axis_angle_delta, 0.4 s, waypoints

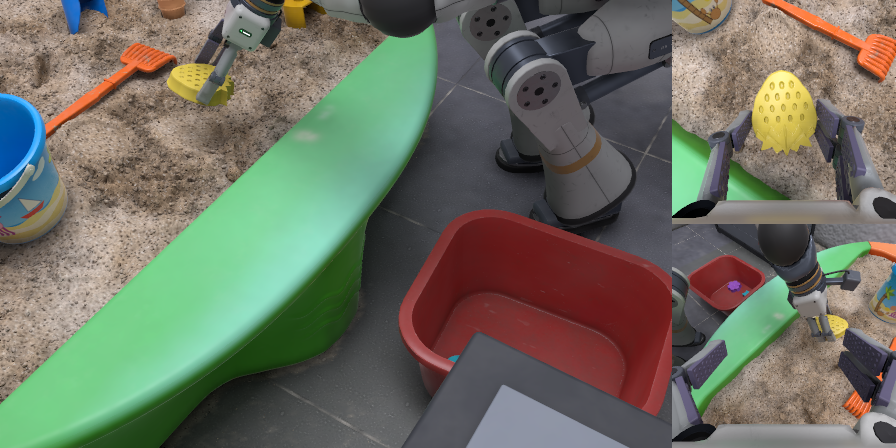R 485 -153 489, 4 75 -66, 100 -4 1, 120. L 609 -27 322, 52 -10 -85, -22 -98 -1, 71. Camera 655 990 1050, -16 -67 -72, -98 22 1

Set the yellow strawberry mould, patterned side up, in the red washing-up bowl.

right rotation: -0.92 -0.33 -0.21 0.1
left position: -7.9 13.8 1.3; rotation: -0.10 0.27 0.96 22.7; gripper: 7.0
